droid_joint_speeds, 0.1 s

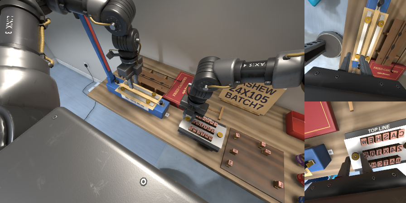R joints 104 -12 -122 89 -55 14 12, 472 46 89, 0 0 -100, -1 -100 0, 30. L joints 122 49 -121 126 -73 13 73, 430 331 208, 0 0 -100, 100 -1 0, 27. Torso joints 766. Base. Camera 114 39 625, 52 31 -80, 51 -86 0

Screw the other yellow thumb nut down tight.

[-0.02, 0.00, 0.02, -0.01, -0.03, -0.02, -2.06, 0.73, 0.01, 0.01, 0.00, 0.00, 0.00, 0.01, 0.00, 0.75, -0.003, 0.000, 0.000, 0.00]
